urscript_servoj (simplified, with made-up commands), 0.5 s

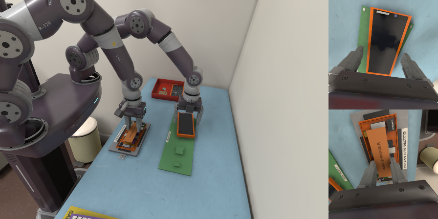R joints -40 20 29 106 0 24 -45, 325 35 48, 1 1 -100, -100 7 -1, 35. L joints -6 45 16 72 0 46 -81, 545 136 43, 0 0 -100, 100 4 0, 94. Torso joints 653. Base. Camera 494 -506 540, -7 82 -57, 99 13 7
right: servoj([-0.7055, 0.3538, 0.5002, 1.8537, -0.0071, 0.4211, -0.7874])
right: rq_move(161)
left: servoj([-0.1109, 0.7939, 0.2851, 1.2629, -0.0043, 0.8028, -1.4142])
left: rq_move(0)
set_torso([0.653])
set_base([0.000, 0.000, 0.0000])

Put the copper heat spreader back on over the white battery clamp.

right: servoj([-0.7027, 0.3848, 0.5158, 1.8400, -0.0084, 0.3888, -0.7885])
right: rq_move(255)
left: servoj([-0.1142, 0.8145, 0.2932, 1.2559, -0.0050, 0.7798, -1.4106])
